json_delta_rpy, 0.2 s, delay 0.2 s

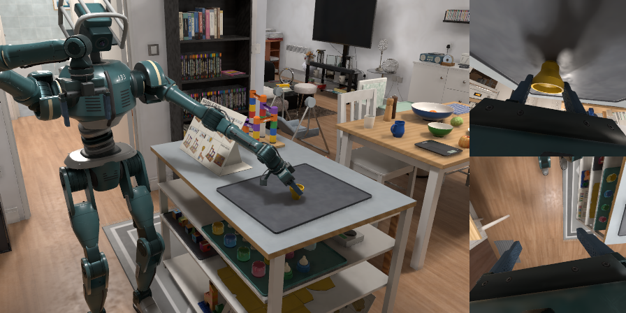R 443 -187 431, 0 0 -100, 0 100 0, 110. L 625 549 51, 28 58 -76, -90 44 1, 57. Base. Camera 1617 -551 779, -73 57 -38, 61 79 1

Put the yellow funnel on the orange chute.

{"left": {"position": {"x": 0.1, "y": 0.0, "z": 12.0}, "grip": 0.42}}
